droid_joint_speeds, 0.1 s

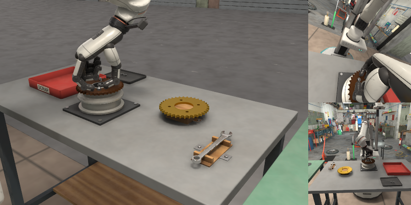R joints 6 30 83 -34 128 154, 534 -21 82, 0 0 -100, -90 44 0, 11, tips 25 44 155, 25 90 157, 9 62 105, -14 57 94, -30 56 85. Torso joints 409. Base. Camera 18 -751 409, 66 64 -39, 69 -73 -1

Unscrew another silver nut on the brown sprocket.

[0.00, 0.01, 0.01, 0.02, -0.03, 0.01, 0.98, 0.000, 0.000, 0.000, 0.000, 0.000, 0.000, 0.000, 0.000, 0.000, 0.000, 0.000, 0.000, 0.000, 0.000, 0.000, 0.000, 0.000, 0.000, 0.00]
